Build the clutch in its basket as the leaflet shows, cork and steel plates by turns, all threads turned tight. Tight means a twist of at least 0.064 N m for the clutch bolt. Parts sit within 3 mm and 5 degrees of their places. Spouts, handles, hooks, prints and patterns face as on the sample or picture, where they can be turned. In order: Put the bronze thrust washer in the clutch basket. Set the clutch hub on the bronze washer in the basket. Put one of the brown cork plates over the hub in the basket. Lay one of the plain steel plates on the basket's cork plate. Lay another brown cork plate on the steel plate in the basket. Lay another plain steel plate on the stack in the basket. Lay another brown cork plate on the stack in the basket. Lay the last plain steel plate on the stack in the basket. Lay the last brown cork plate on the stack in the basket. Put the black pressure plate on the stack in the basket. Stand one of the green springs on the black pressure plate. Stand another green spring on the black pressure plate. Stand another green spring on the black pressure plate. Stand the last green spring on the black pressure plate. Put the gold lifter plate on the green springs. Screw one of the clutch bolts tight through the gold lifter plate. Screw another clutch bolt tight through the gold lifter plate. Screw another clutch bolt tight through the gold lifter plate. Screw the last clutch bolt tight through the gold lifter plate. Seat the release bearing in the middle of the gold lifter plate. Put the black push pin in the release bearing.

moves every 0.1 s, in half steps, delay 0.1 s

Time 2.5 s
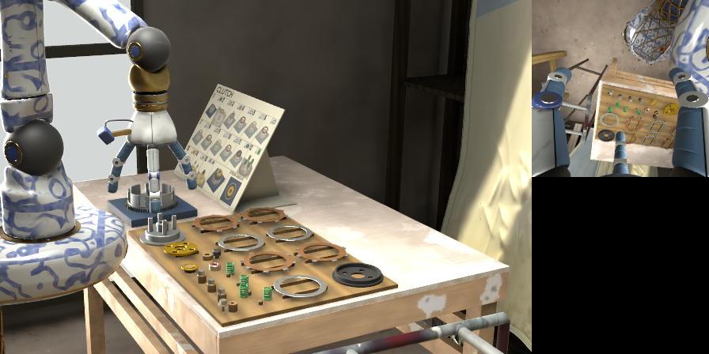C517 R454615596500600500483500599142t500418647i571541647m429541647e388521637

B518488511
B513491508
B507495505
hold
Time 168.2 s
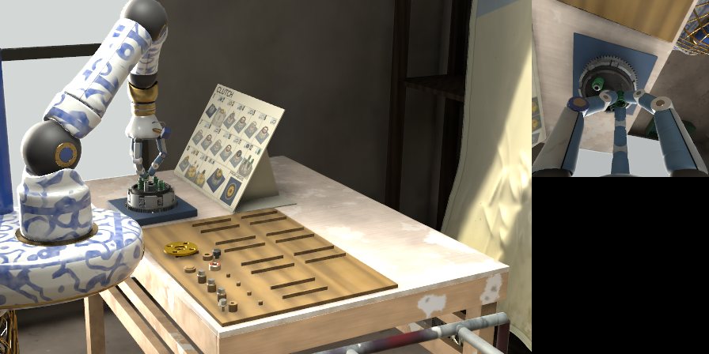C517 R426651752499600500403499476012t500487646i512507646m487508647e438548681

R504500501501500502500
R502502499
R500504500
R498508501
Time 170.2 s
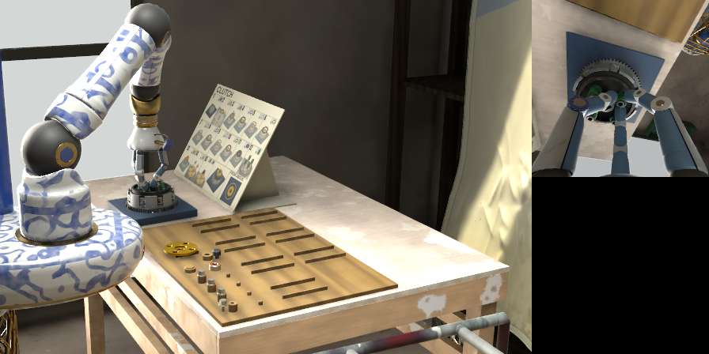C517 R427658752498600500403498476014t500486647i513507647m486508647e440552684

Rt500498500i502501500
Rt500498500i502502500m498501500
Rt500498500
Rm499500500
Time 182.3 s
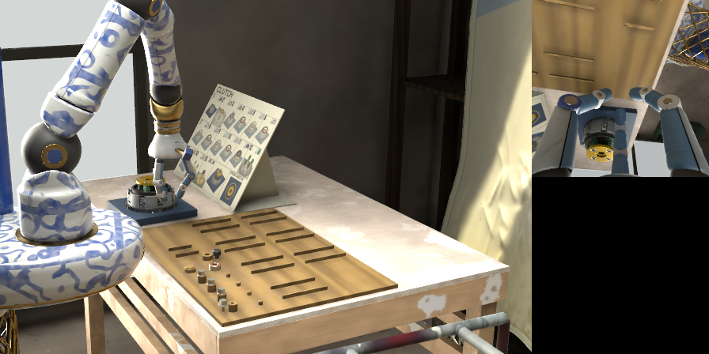C517 R446653711500600501400500490028t500479647i519511647m481511647e439534655

R541510394498510501500t500502500i498499500m503498500
R541510394498512499500t500509497i489493495m511494495
R539510394498512499500t500496503i506503504m495503504
R540510396498510501500
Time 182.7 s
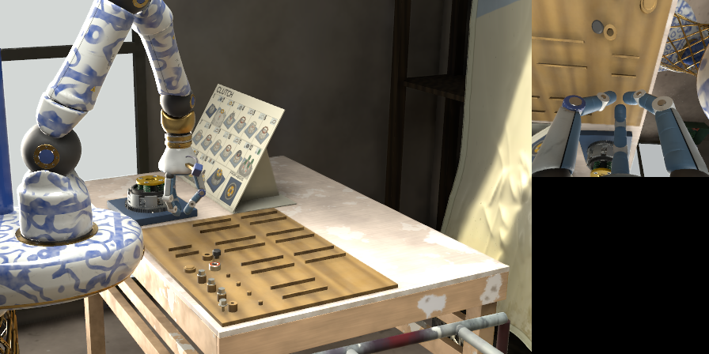C517 R455656689500600501400500498008t500486644i509505643m490506643e436530642

R540510396500510500500
R539510394500512500500
R539508394498512499500
R541508394498512499500
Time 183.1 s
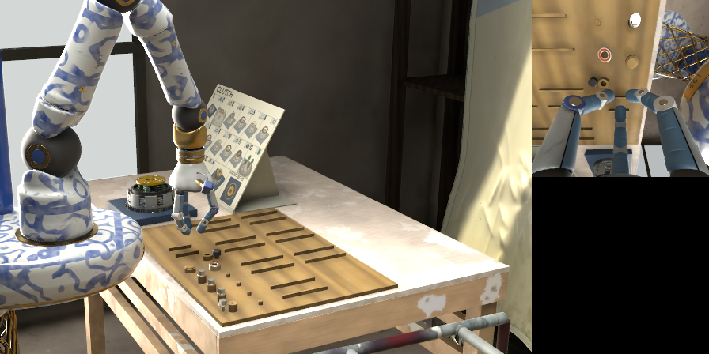C517 R463658666500600501400499507020t500482647i515509647m485509647e433528631

R541510394498510501500
R541510394498510501500
R540508396498510499500
R540508396498512499500
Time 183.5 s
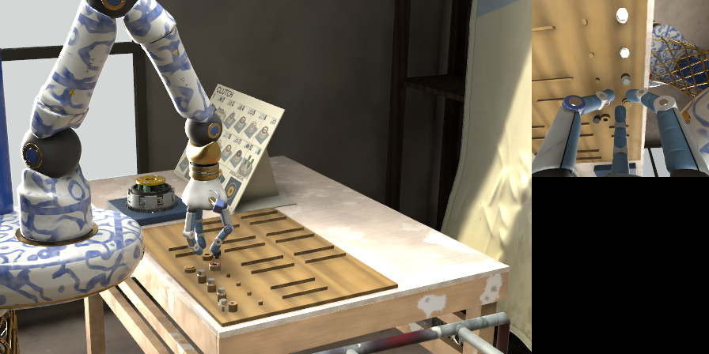C517 R472660644499600501401499514020t500482647i516509647m484509647e433529621

R539510401499512498500
R533514415500510500500
R524516434498506501500
R516522462498504499500
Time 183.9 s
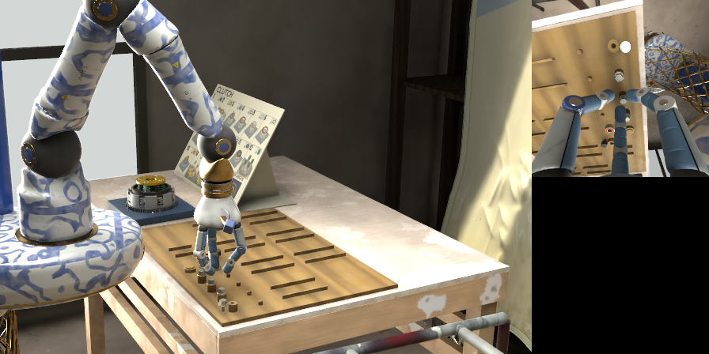C517 R479663624499600502402499522020t500482647i516509647m484509647e435532610

R507524483
R503516497
hold
hold
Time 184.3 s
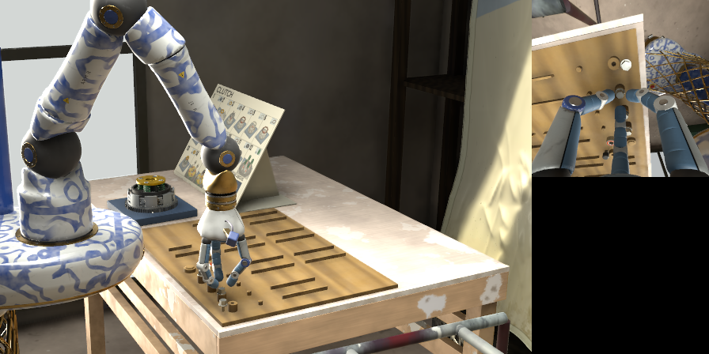C517 R480667621500600501403500523020t500482647i516509647m484509647e438535607

hold
hold
R500508500
R502518499
R502522499
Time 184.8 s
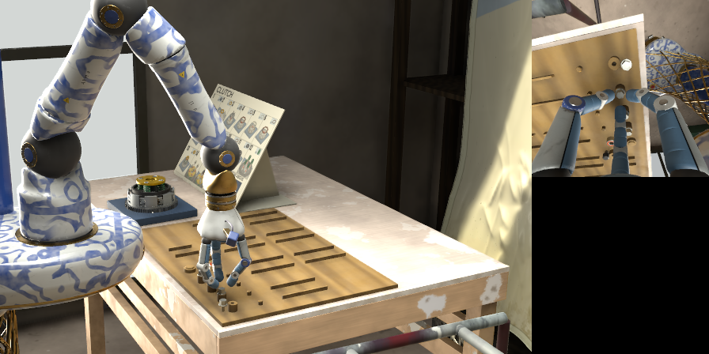C517 R480667621500600501403500523020t500482647i516509647m484509647e439535607

R500520500
R500512500
hold
R500500500
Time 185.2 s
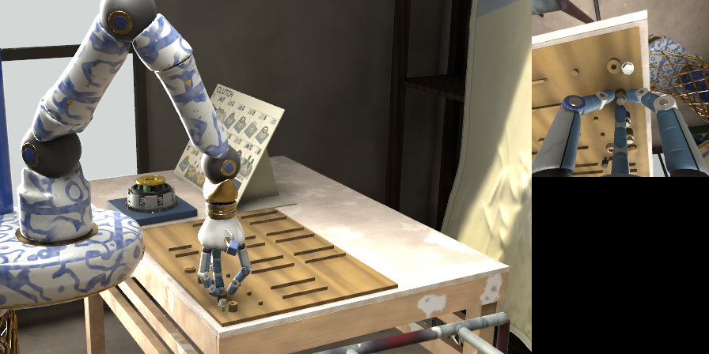C517 R481671621500600501403500523020t500482647i516509647m484509647e442538607

Rt500503500i498499500m503498500
Rt500506500i496498500m504497500
Rm505497500
Rt500506500i495498500m505497500
Rt500506500i495497500m505497500
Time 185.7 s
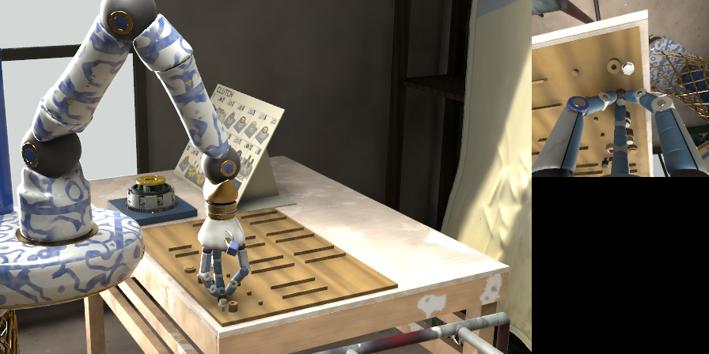C517 R481671621500600501403500523012t500486647i513507647m488507647e442538607

Rt500501499i499499499m502499499
Rt500504497i495496496m506497496
Rt500507495i491494494m510495493
Ri492495495m509495494
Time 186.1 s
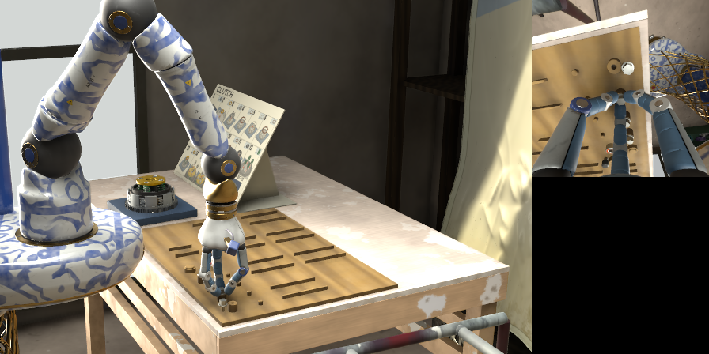C517 R481671621500600501403500523009t500488647i512507647m489506647e442538607

Rt500506497m508496496
hold
hold
R500492500
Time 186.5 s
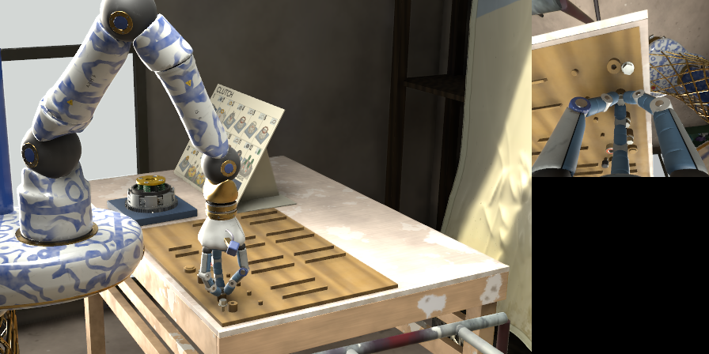C517 R481671621500600501403500523008t500489646i511506646m490506646e442538607

R500482500
R498474501
R499470502
R498460507
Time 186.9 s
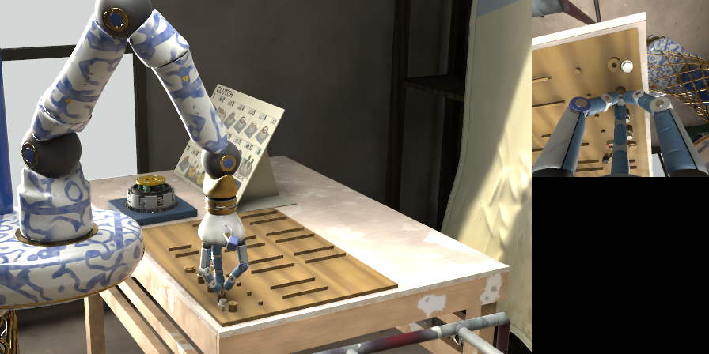C517 R481668621500600500403500523008t500489646i511506646m490506646e440536607

R496454514501498502500
R490466524501492502500
R488482537500484500500
R482490560500476500500
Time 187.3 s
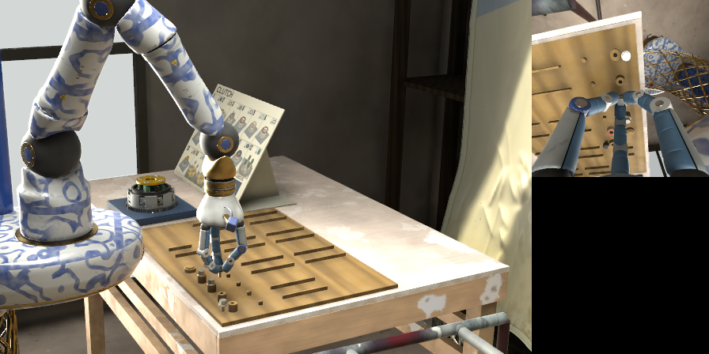C517 R480660624500600500402500521008t500489646i511506646m490506646e433532609

R473490579500472500500
R467488593501468502500
R465488600501464502500
R464488605500464500500
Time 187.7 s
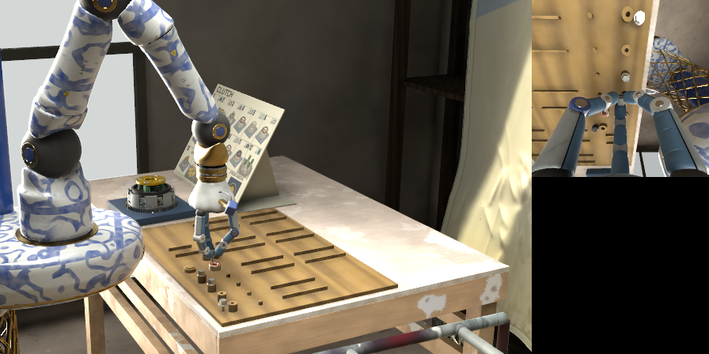C517 R474658639500600500400500501008t500489646i511506646m490506646e432529616

R464488605502464499500
R464488605502464501500
R466488602501464502500
R466488604501464502500
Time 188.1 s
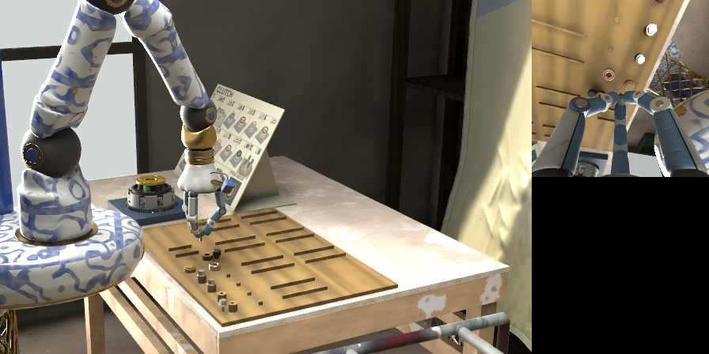C517 R467655661500600500403500474008t500489646i511506646m490506646e432528625

R464488605502464501500
R464488605502464501500
R466488604502464501500
R466488604502464499500
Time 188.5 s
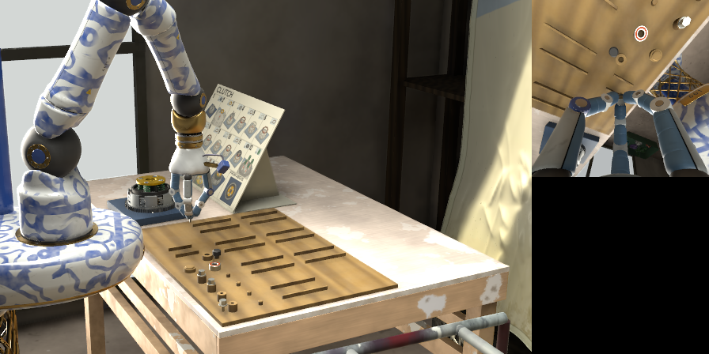C517 R459652684500600499414500450008t500489646i511506646m490506646e437530633

R466488602502464499500
R464488603501464502500
R466488602501464502500
R467488598502464499500
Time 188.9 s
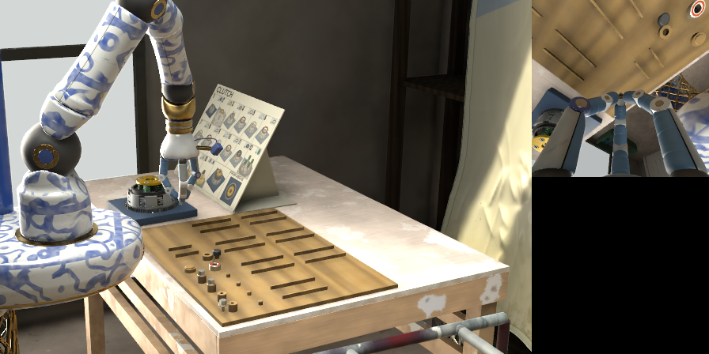C517 R452650706500600499430499429008t500489646i511506646m490506646e444535644

R469490591502464499500
R473492577502468499500
R477494570502472499500
R473494577500474500500
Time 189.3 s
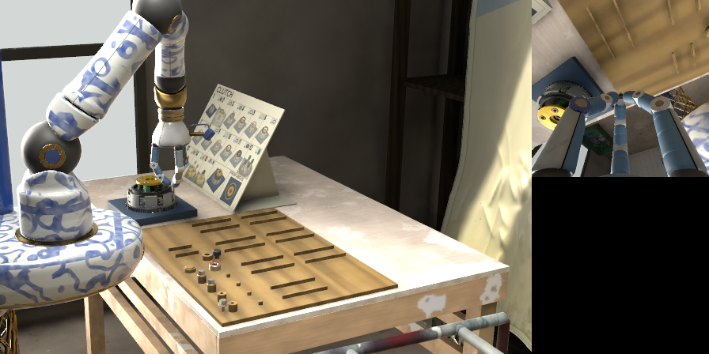C517 R446648725500600499451499413008t500489646i511506646m490506646e449541657

R469494591501474502500
R467498598502472501500
R467500593502470499500
R473502579502472499500
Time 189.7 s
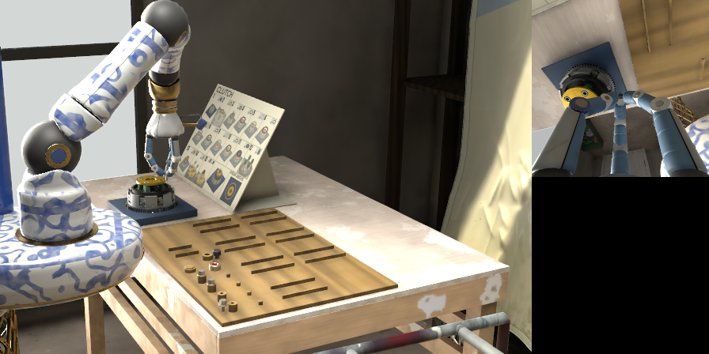C517 R439647743499600499469499405008t500489646i511506646m490506646e450550671

R480506558502478499500
R489512534502486499500
R494518516
R497514505
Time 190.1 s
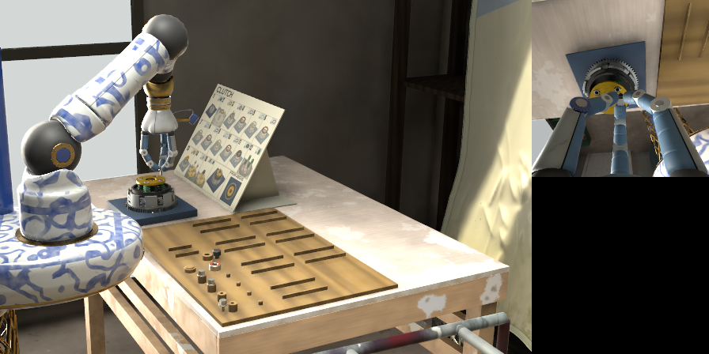C517 R435648756500600499485499401008t500489646i511506646m490506646e449558682

hold
hold
hold
hold
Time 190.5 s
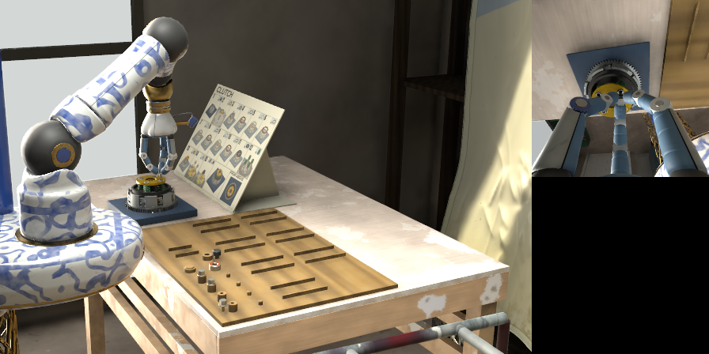C517 R435650757500600500485500401008t500489646i511506646m490506646e449559683

R500500500i492496496m509495495
hold
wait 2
R502502499
R502504499
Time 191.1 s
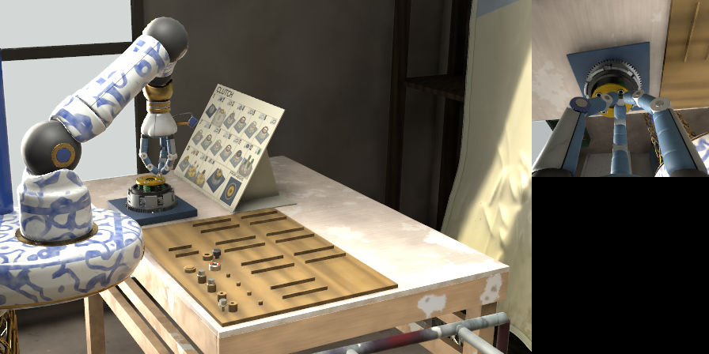C517 R435650757500600500485500401008t500489646i511507646m490506646e449559683

R500506500
R500506500
R500506500
R500504500
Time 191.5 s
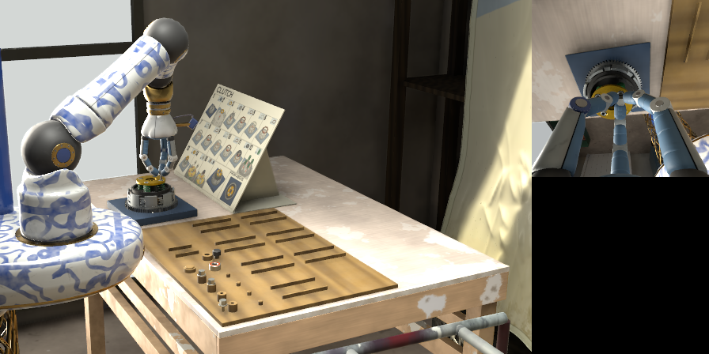C517 R435652757500600500485500401008t500489646i511507646m490506646e449559683

hold
hold
hold
R500500500500494500500t500509496i489493494m513493493
R500502500500488500500i488492493m514493492
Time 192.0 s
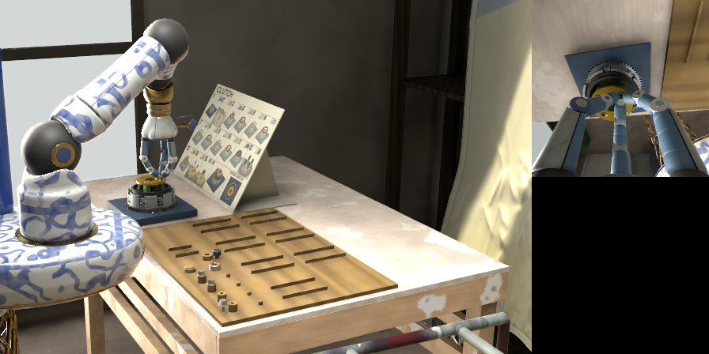C517 R435652757500600500485500401008t500489646i511507646m490506646e449560683

R500504500500484500500t500510495
R500504500500484500500i487492493
R500502500500484500500
R500502500502484499500
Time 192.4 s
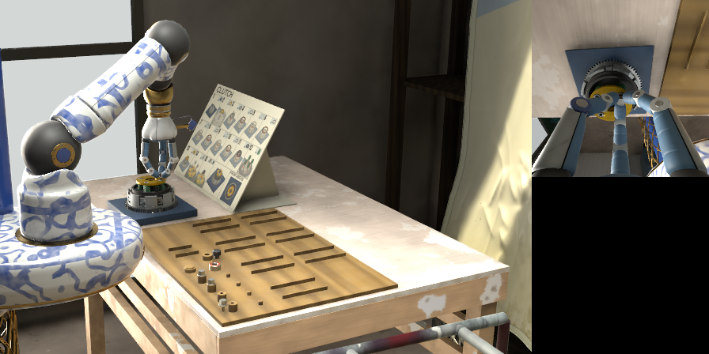C517 R435653757500600500496500400007t500489646i511506646m490505646e450561683

R499504498502484499500
R499504498500484500500
R500502500500484500500
R500502500500484500500
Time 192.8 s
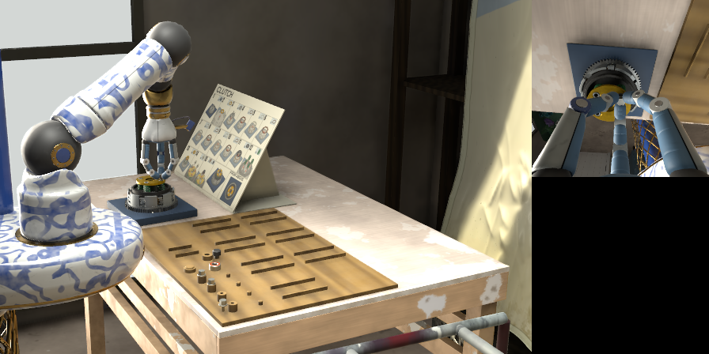C517 R435654757500600500508500400007t500489646i511506646m490505646e450561683

hold
R501500502500504500500
R501500502500544500500
R500500500500584500500
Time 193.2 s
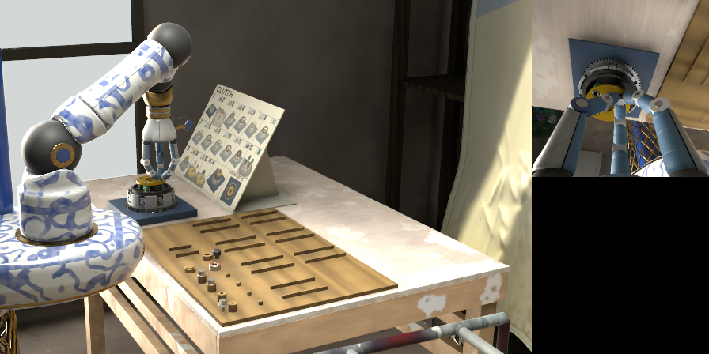C517 R435654757500600500513500401007t500489646i510507646m490505646e451562683

R502502499500604500500
R502500499500610500500
R502500499500610500500
R502502499502610499500
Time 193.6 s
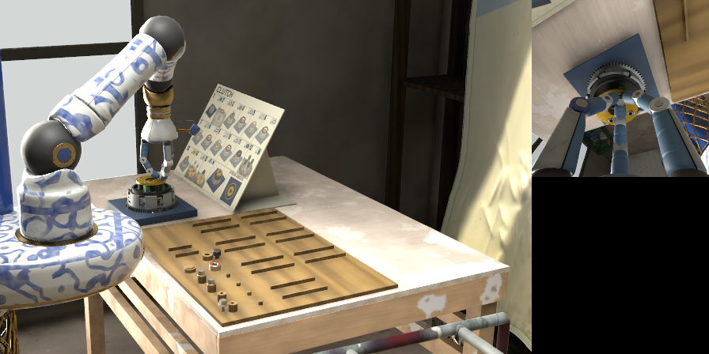C517 R435654757500600500447500415007t500489646i511506646m490506646e446558684

R500500500499608498500
R502502499499608498500
R502502499500608500500
R499500498502608499500
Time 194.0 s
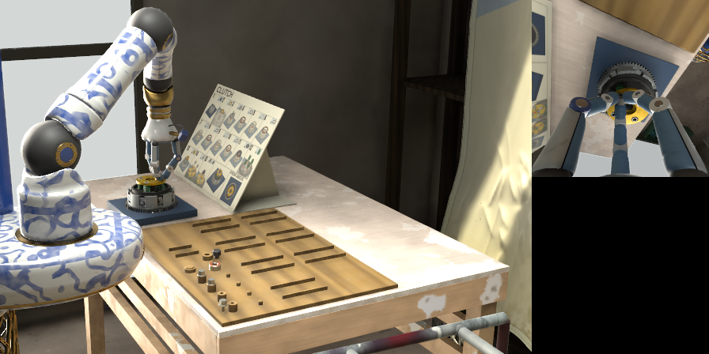C517 R435654757500600500402500479007t500489646i511506646m490506646e440553685

R499502498500610500500
R501502498500610500500
R501502498500608500500
R499502498500608500500
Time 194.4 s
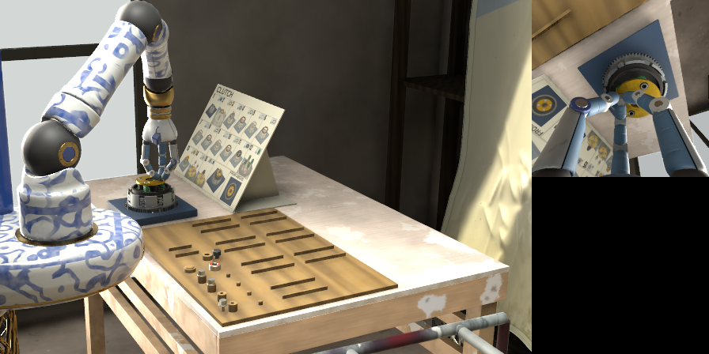C517 R435654757500600500417500556007t500489646i511506646m490506646e434550686

R499502498500608500500
R499502498500608500500
R499502498500608500500
R498502499500610500500
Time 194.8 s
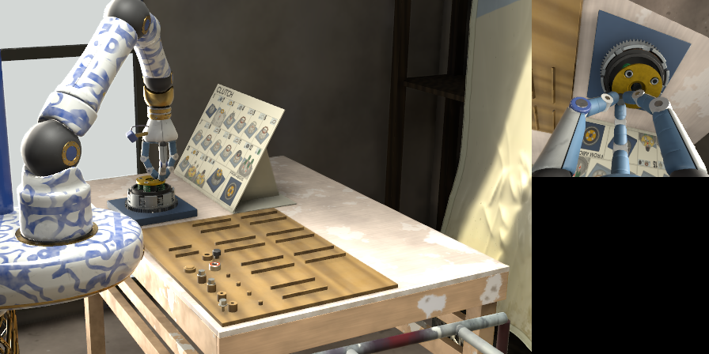C517 R435654757500600500482500598007t500489646i511506646m490506646e428548688

R498502499500610500500
R498502501500608500500
R498502501498608501500
R498502501498608501500
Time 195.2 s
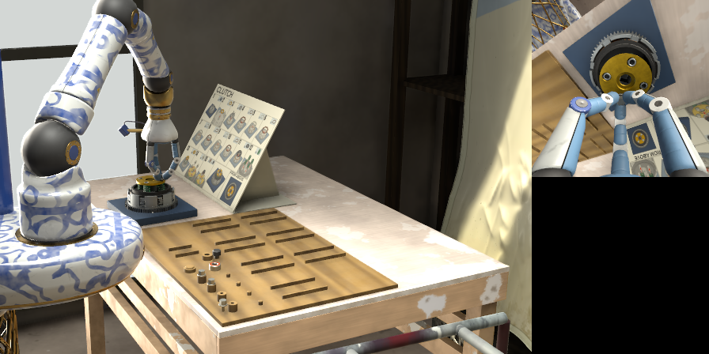C517 R435654757500600501559500581007t500489646i511506646m490506646e421547689

R498502501500608500500
R498502501500608500500
R498502501500608500500
R500502500500608500500
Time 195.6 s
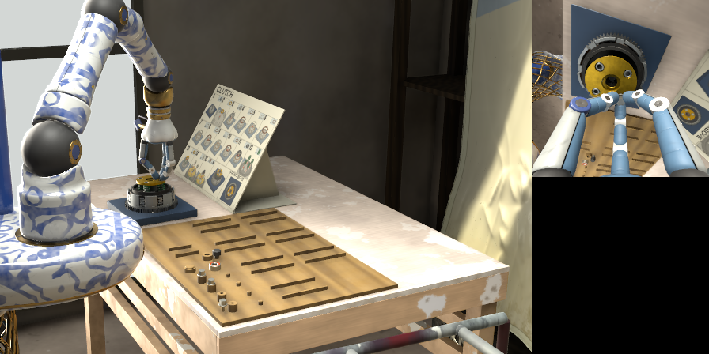C517 R435654757500600500599500514007t500489646i511506646m490506646e415546691

R500502500500608500500
R500502500500608500500
R501502502500610500500
R501502502500610500500
